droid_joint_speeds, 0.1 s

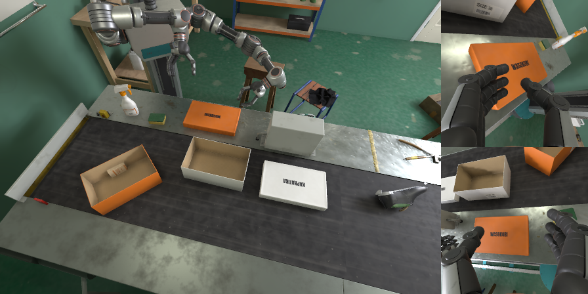R joints 126 3 -99 101 -91 94 41, 479 16 321, 60 -23 -77, -54 -82 -17, 102, tips 0 -60 146, 23 59 147, 0 59 147, -23 59 147. L joints 62 46 -61 54 -53 89 -144, 637 292 152, -8 -84 -54, -79 -28 55, 19, tips 0 19 145, 23 -18 147, 0 -18 147, -23 -18 147. Torso joints 635. Base. Camera 1416 -199 1038, -51 23 -83, 41 91 0

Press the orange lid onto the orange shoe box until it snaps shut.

[-0.28, -0.32, -0.25, 0.10, -0.33, -0.14, 0.35, 0.18, 0.000, 0.000, 0.000, 0.000, 0.000, 0.000, 0.000, 0.000, 0.000, 0.000, 0.000, 0.000, 0.01, -0.08, -0.03, -0.23, -0.01, 0.07, -0.15, 0.85, 0.000, 0.000, 0.000, 0.000, 0.000, 0.000, 0.000, 0.000, 0.000, 0.000, 0.000, 0.000, 0.000, 0.000, 0.000, 0.00]
